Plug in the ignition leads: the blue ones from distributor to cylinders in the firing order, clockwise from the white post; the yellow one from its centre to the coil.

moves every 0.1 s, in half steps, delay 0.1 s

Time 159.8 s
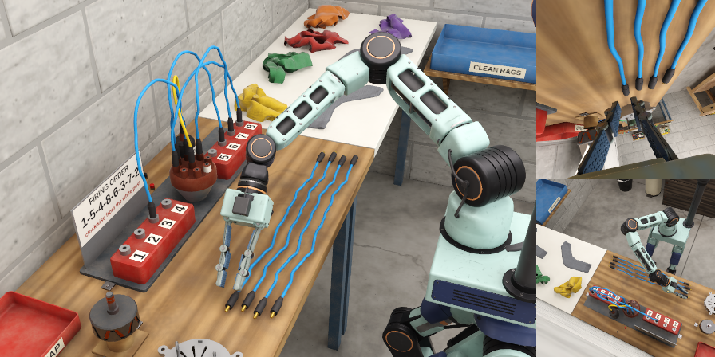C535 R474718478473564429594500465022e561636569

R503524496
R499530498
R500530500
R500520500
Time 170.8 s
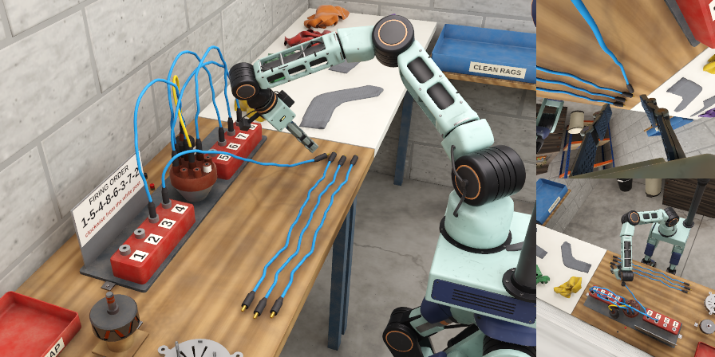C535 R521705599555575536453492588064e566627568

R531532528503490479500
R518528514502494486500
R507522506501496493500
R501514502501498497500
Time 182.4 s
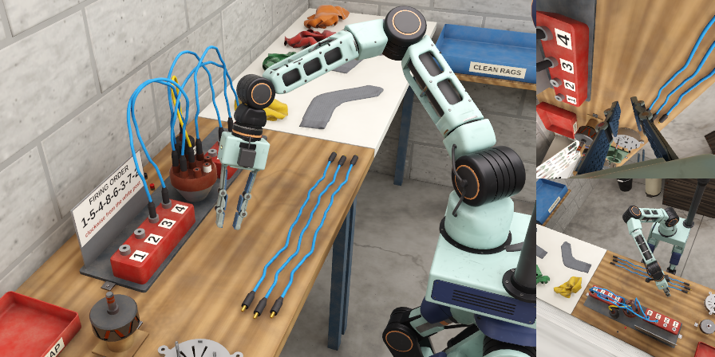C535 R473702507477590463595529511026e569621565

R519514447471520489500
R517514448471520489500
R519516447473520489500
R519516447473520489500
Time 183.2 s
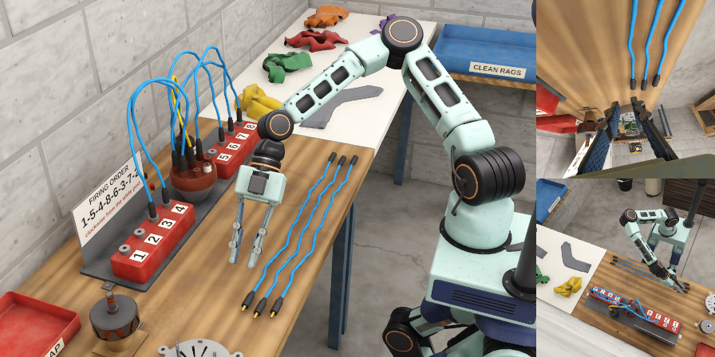C535 R481709484473572436595509471026e571629571

R510530473481512493500
R505530487487510495500
R503524496492506497500
R500514500
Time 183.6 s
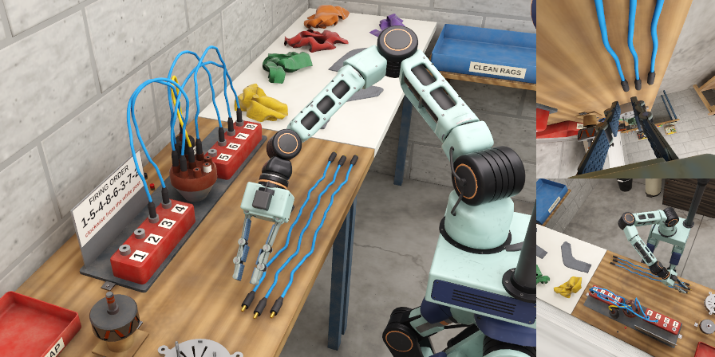C535 R483715479470565430592501462026e570636575

hold
R500500500500500500500
hold
hold
R500510496e495510503
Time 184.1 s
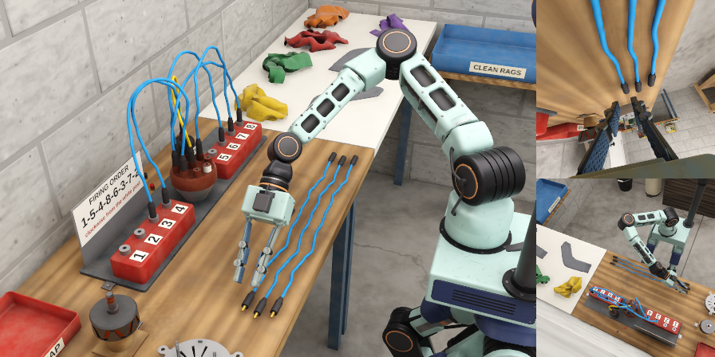C535 R483716479470564429592500461026e570637575

R500522491500500500497
R501528488
R502526490
R502528495
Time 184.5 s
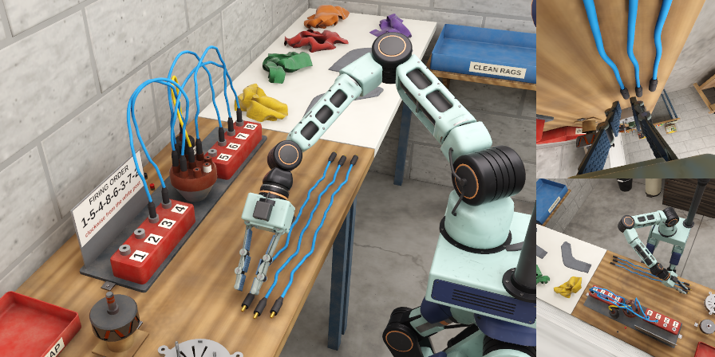C535 R483721477470564429592500461023e568640575

R501530497
R500522500
R501510502
R501504502
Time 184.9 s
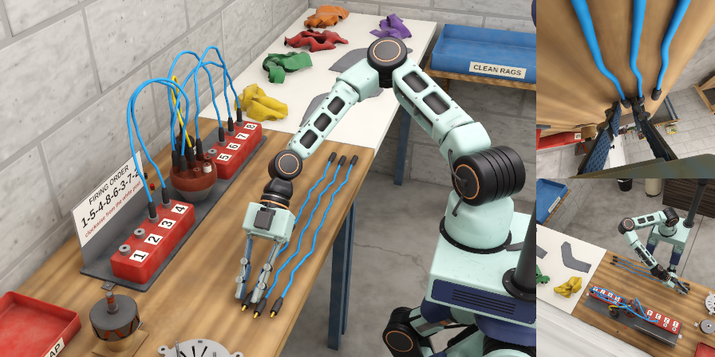C535 R483725477470564429592500461023e566643576

hold
R501504502502500499490
R501504502502500499490
R499504503502500499490
R496504502500500500493
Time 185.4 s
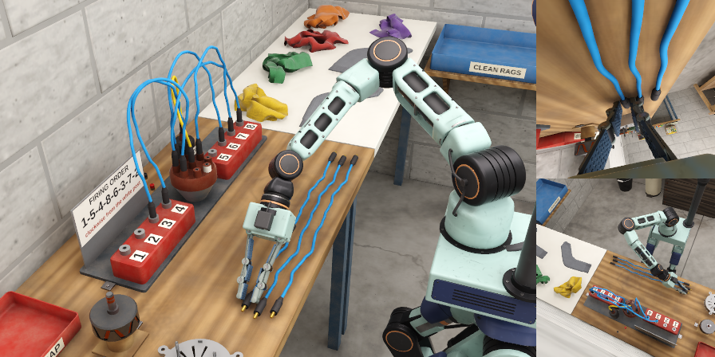C535 R484726477470564429592500462014e565642575

R496504502500500500493
R498504501502500499493
hold
hold
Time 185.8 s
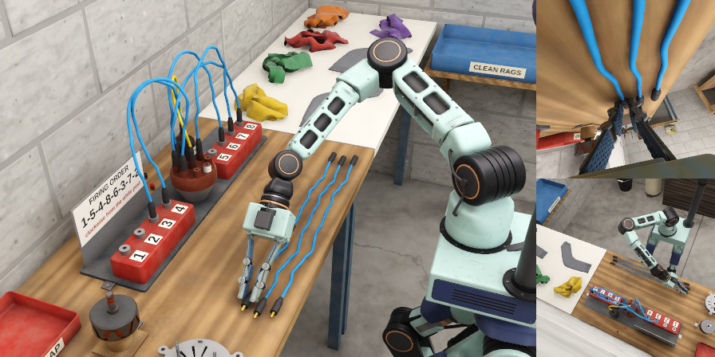C535 R484726477471564429592500462013e565642575

R499494503504498500500
R498484501510494502500
R499466498516488506500
R498452501522484509500
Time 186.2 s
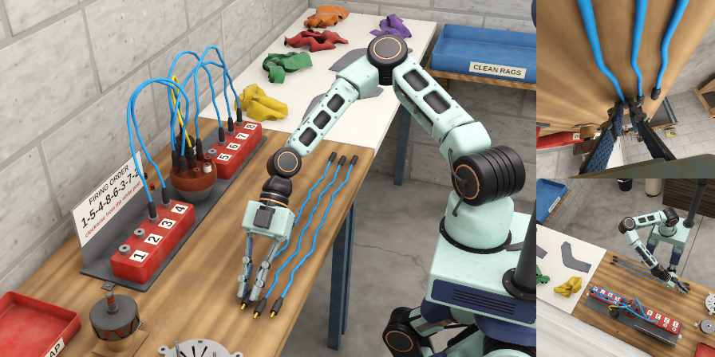C535 R484723477472567432594503465013e565636572

R495450503525480510500
R487458506527478511500e493452466
R477470513527476511500e486464467
R471480518527478511500e481470465
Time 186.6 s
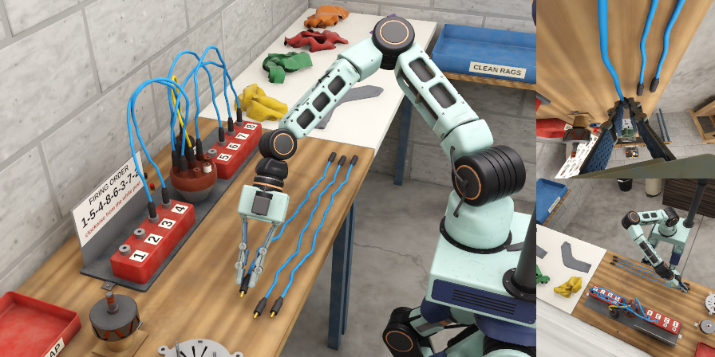C535 R482714478475576440597515479013e565627566

R468486522529478511500e479474466
R466486522529478511500
R466488521527478511500
R466490521528480513500
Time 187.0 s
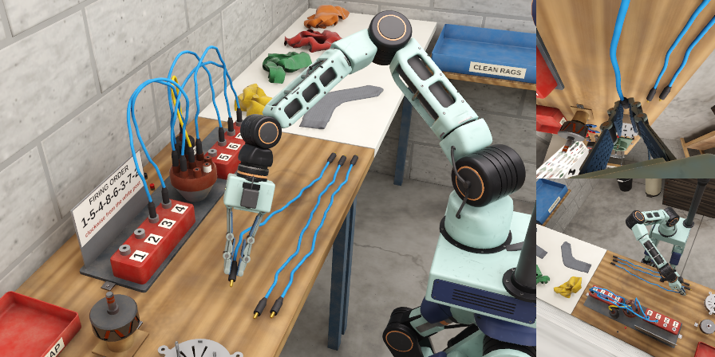C535 R475710482478586454597525500013e560621559

R466488522530480512500
R466486522530478512500
R465488523527478511500
R465488523527478511500
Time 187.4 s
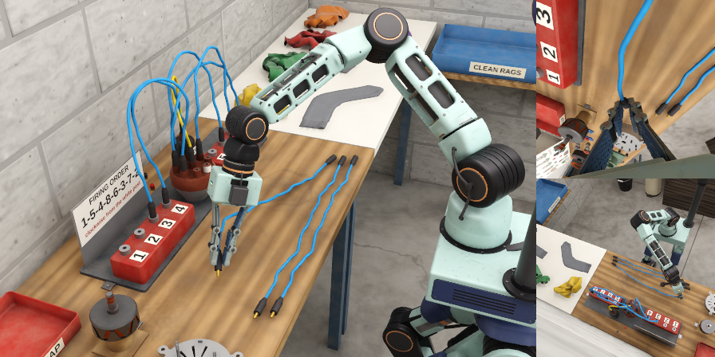C535 R467707488476593472592531525013e555616550

R466488521527478511500
R466486521530478512500
R466486522530480512500
R466488522528480513500
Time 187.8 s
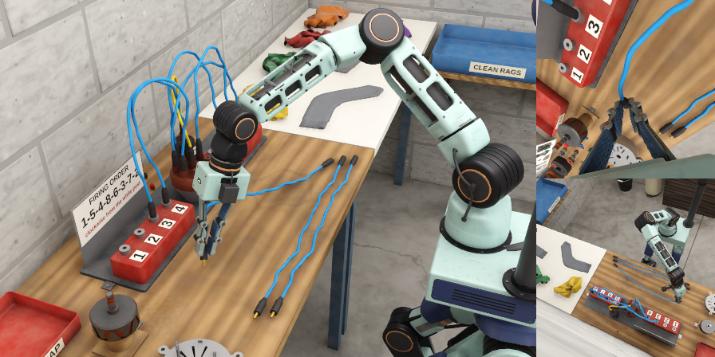C535 R459705493472595488583531546013e551614543

R466486522528478513500
R466486522529478511500
R466486521529478511500
R464488522530478512500e487504486
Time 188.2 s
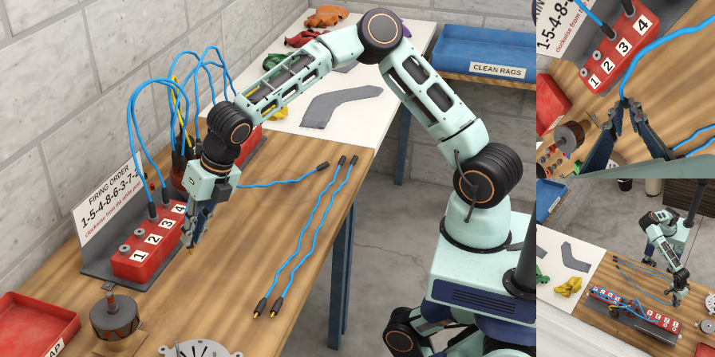C535 R452702498465594503572525565013e549612537

R466486521528478513500e488512497
R466486521527478511500e487514502
R466486521527478511500e486516502
R464488522527480511500e486520507
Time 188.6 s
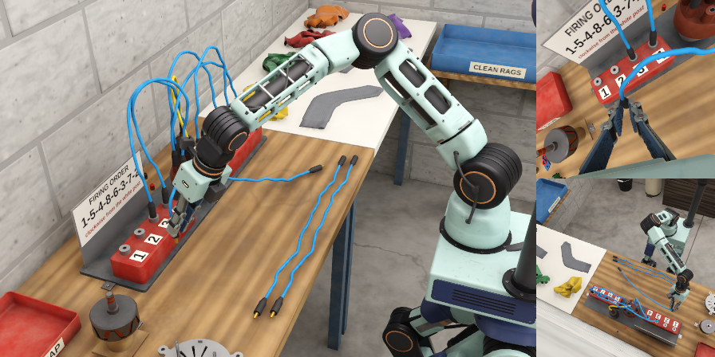C535 R445699502456589514559516579013e547615537

R460490523527480511500e482530513
R452492525526480512500e475542518
R442500527522484509500e467562524
R438506527517488508500e460582528
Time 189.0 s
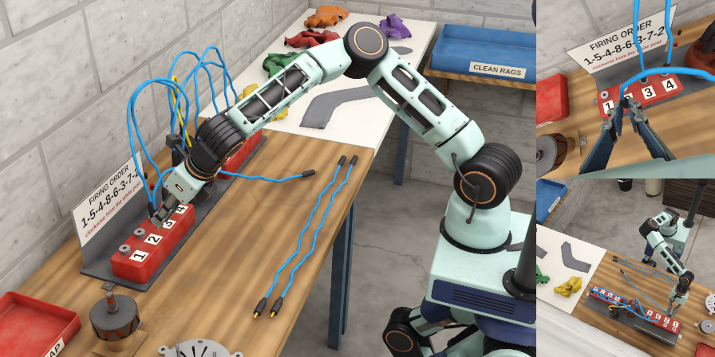C535 R436697507446581524545503589013e543621540

R448512522512492506500e464584526
R467516515509494505500e474572521
R484514508e488544512
R495512503
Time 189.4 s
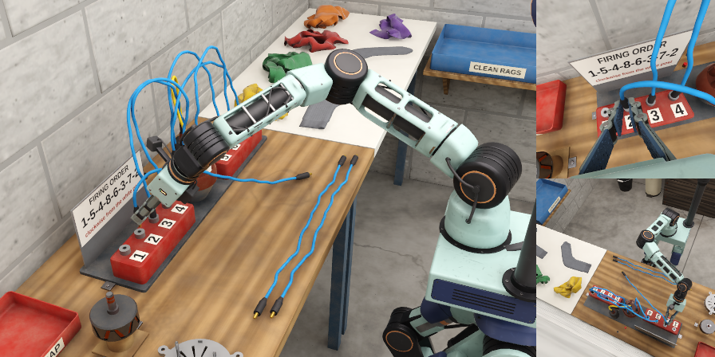C535 R425699512442576528539496592013e535638545

hold
hold
hold
hold
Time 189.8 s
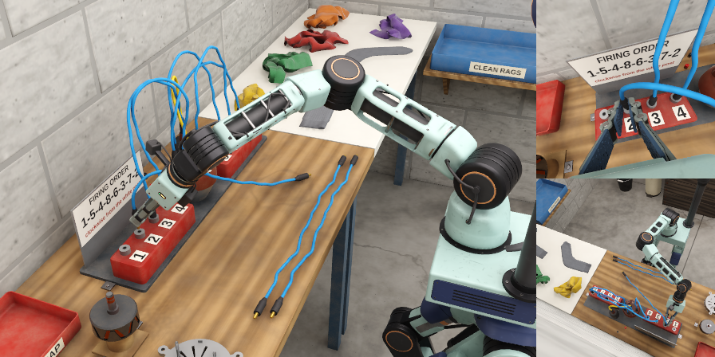C535 R425700512441576528539496592013e535641546

R500506500496500502500
R500512500494500501500
R501516502
R502516499
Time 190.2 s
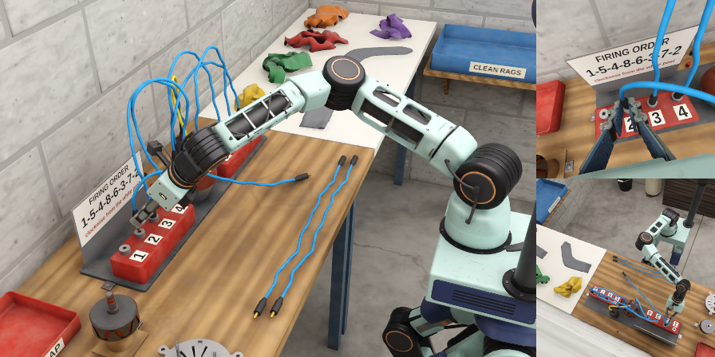C535 R425702512441576526539499592013e535642547

R502522499
R502528499498500496500
R502536499498500492500
R502542499498500490500
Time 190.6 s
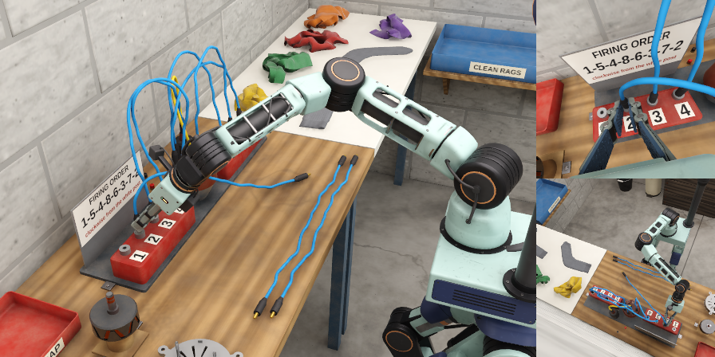C535 R425705512440576526539499592013e535643547

R502554499498500490500e486530498
R504560498498500487500e487538502
R504556498e492530502
R504554498e492520497
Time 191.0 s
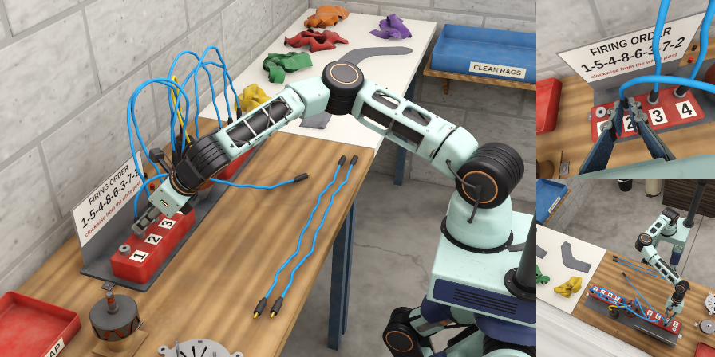C535 R425706512441576527539498592013e534645547

R502542499498500490500
R502528499498500492500
R500514500498500496500
R499502498499500498500
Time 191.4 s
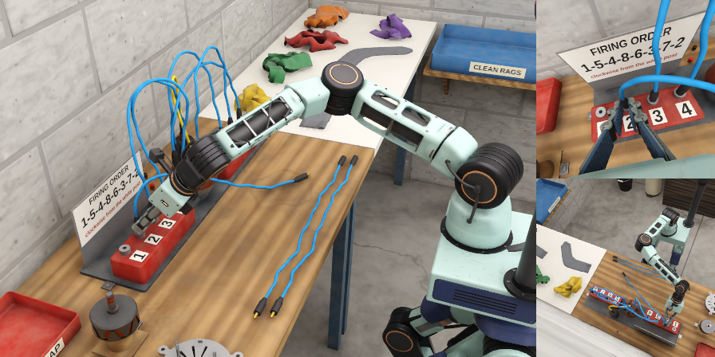C535 R425706512441576527539498592013e534645548

R499500498
R499498498
R499498498500498500500
hold
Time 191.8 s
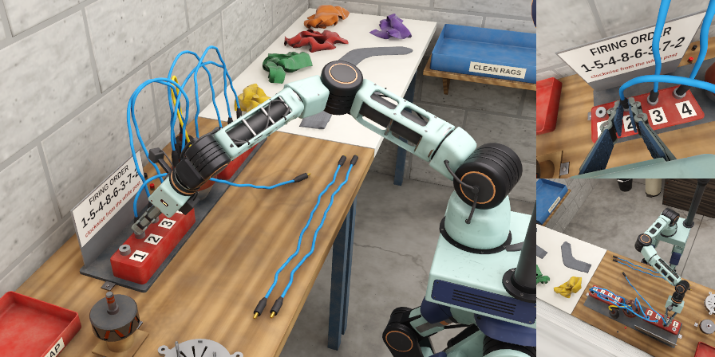C535 R425706512441576527539498592013e534645548

hold
R499500498500500500510
hold
hold
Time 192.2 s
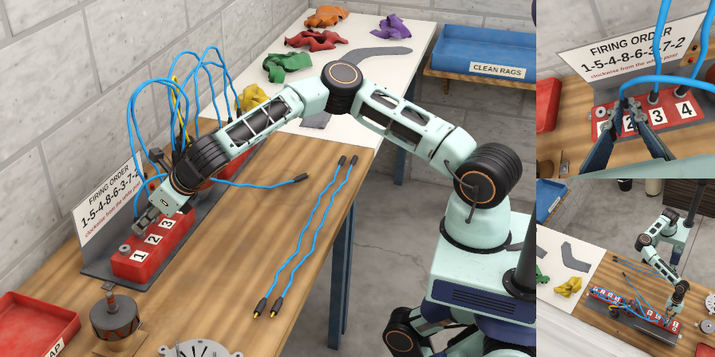C535 R425706512441576526539498592013e534644548

hold
R503500501
R514496496
R527494492500498496500
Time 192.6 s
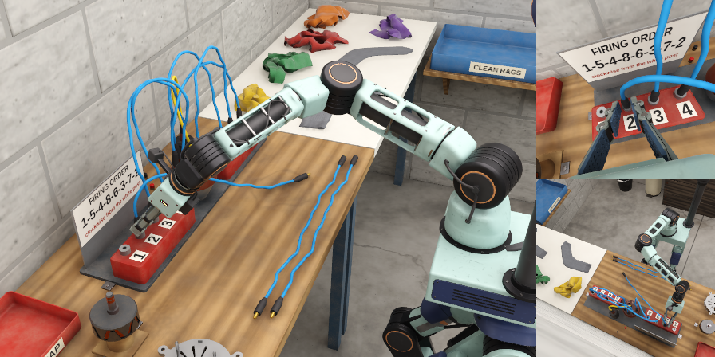C535 R425706512441576526539498592024e535644548

R545490492500496491500
R559488499501492484506
R564486514502488477500
R560488529502486472511
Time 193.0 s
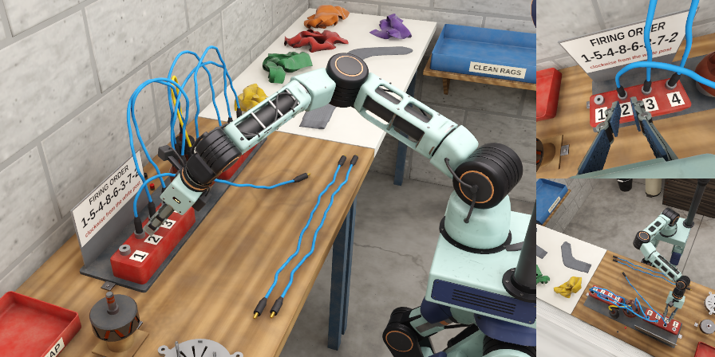C535 R434704511445580525535495593025e538640551

R557490542503486470500
R553490548504486467507e517496518
R550490549505484464500
R551492551505484464507
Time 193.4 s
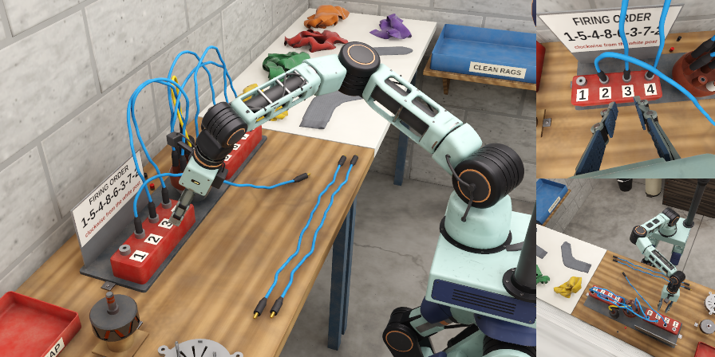C535 R448701520463591522521485597042e545637557

R553490550504484467500
R553490552504486467506
R552490553503486465500
R551490551503484465506
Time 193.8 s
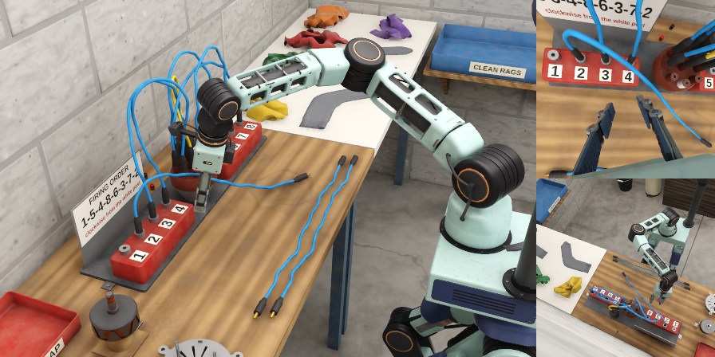C535 R458699530482596521507480598054e547636558

R551492551504484467500e504486494
R553492552506484466504e505480491
R556494553506484466500e503484492
R558500557506486466500e506482493
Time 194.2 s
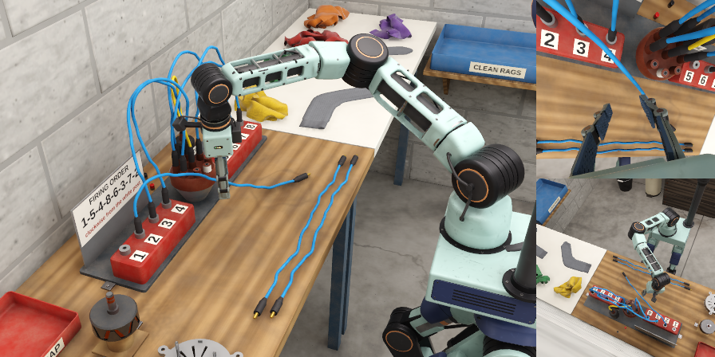C535 R470697541504597523489478597064e548633558

R559508559504486467500e506490499
R562512561504484467500e509488500
R565518562504484467500e509488500
R565518562506484466500e508494503
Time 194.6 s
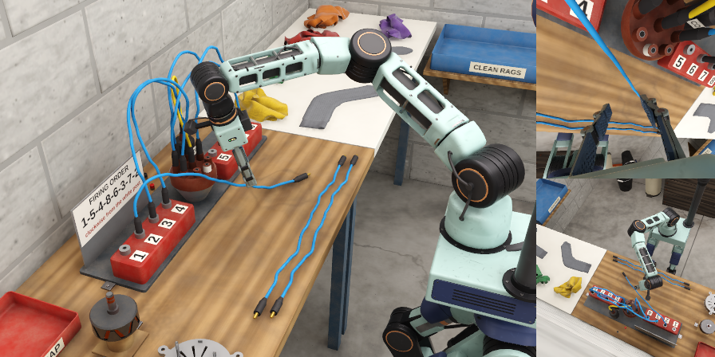C535 R483698554525593527472480594063e550630558

R562518561504484467500e506492499
R562518561504486467500e505496502
R563516563505486469500e507504510
R563518563504484467500
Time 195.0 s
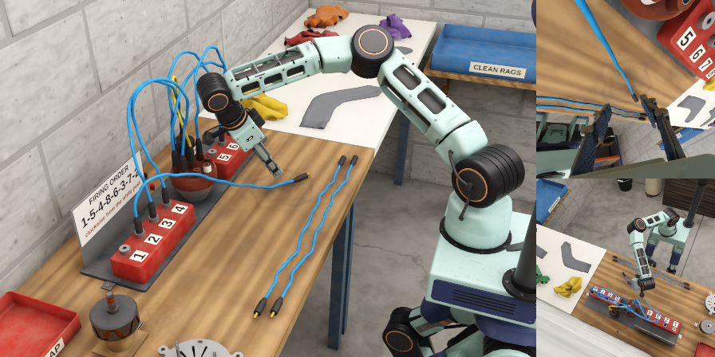C535 R499703569545582535456487589063e553629559

R559520559504484467500
R551522551504486471500
R538528538505490478500
R525532524503492483500
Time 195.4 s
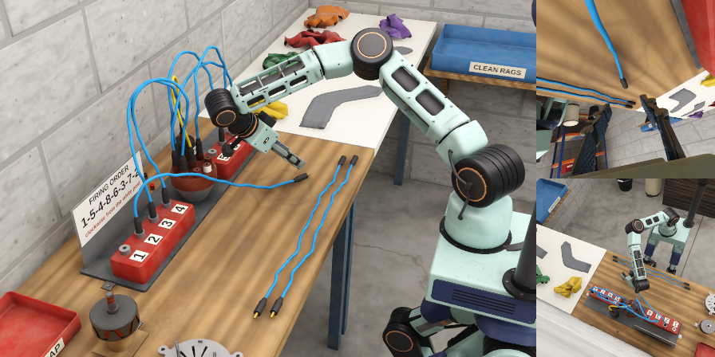C535 R510707580557571542445495583063e553632561

R509528509501494488500
R503518501501496493500
R500508500
R500504500
